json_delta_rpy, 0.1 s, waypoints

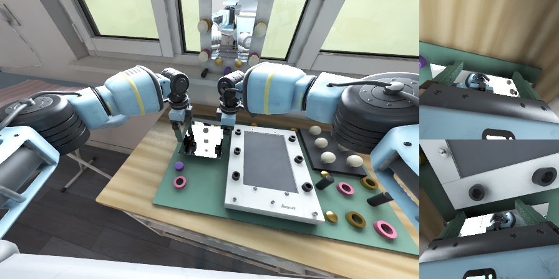R 633 -37 46, 0 0 -100, -99 11 0, 110. L 650 143 44, 0 -2 -100, 99 -10 0, 110. Base. Camera 221 5 458, 67 5 -74, 7 -100 0

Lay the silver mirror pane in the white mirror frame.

{"right": {"position": {"x": -2.7, "y": 9.4, "z": 23.0}, "rotation": {"roll": 1.8, "pitch": -0.3, "yaw": -0.1}}, "left": {"position": {"x": -3.2, "y": -11.9, "z": 23.0}, "rotation": {"roll": -1.7, "pitch": 0.1, "yaw": -0.1}}, "base": {"forward": 0.3, "left": -0.1, "turn_left": 0.0}}
